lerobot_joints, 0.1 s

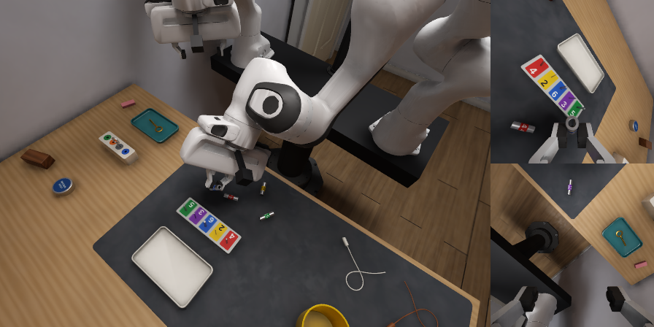R joints 88 -18 -59 131 -15 57 -191, 500 -140 254, 0 7 -100, 75 -66 -5, 80. L joints 21 27 1 111 -88 21 -19, 693 95 115, 70 10 -70, 63 -55 55, 11. Camera 868 314 600, -45 -35 -82, -66 75 4
{"right_j1.pos": 87.5, "right_j2.pos": -18.4, "right_j3.pos": -59.0, "right_j4.pos": 131.4, "right_j5.pos": -14.6, "right_j6.pos": 57.4, "right_j7.pos": -191.4, "right_grip.pos": 100, "left_j1.pos": 21.2, "left_j2.pos": 27.4, "left_j3.pos": 1.1, "left_j4.pos": 110.9, "left_j5.pos": -88.5, "left_j6.pos": 21.5, "left_j7.pos": -19.0, "left_grip.pos": 14}

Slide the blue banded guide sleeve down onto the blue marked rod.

{"right_j1.pos": 87.6, "right_j2.pos": -18.4, "right_j3.pos": -59.0, "right_j4.pos": 131.4, "right_j5.pos": -14.5, "right_j6.pos": 57.4, "right_j7.pos": -191.5, "right_grip.pos": 100, "left_j1.pos": 22.3, "left_j2.pos": 29.6, "left_j3.pos": -1.5, "left_j4.pos": 107.9, "left_j5.pos": -101.4, "left_j6.pos": 20.6, "left_j7.pos": -24.1, "left_grip.pos": 0}
